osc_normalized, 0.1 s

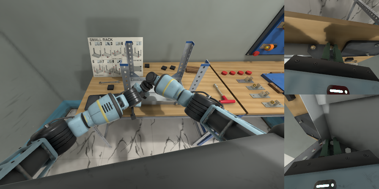R 578 -14 24, -12 71 -70, -12 -71 -70, 12. L 545 -3 24, 46 9 -88, 17 97 19, 12. Base. Head -10 49. Camera 139 -14 577, 65 -11 -75, -17 -99 0

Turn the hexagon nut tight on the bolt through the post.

[0.000, 0.000, 0.000, 0.000, 0.000, 0.000, 1.00, 0.000, -0.003, 0.006, 0.124, -0.023, 0.006, 1.00, 0.000, 0.000, 0.000, 0.000, 0.000]
